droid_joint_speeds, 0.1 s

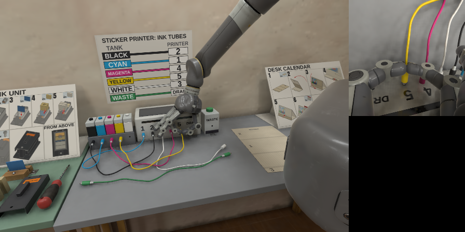R joints 53 66 39 89 -40 44 -80, 629 -184 40, 12 28 -95, 51 80 30, 0, tips 0 -12 158, 30 95 176, 0 8 161, -30 106 172. Torso joints 833. Base. Camera 122 332 405, 67 -64 -36, -71 -71 -6

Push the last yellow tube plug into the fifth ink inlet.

[0.08, -0.09, 0.01, 0.22, -0.01, -0.38, 0.12, 1.00, 0.000, 0.000, 0.000, 0.000, 0.000, 0.000, 0.000, 0.000, 0.000, 0.000, 0.000, 0.000, 0.000, 0.000, 0.000, 0.00]
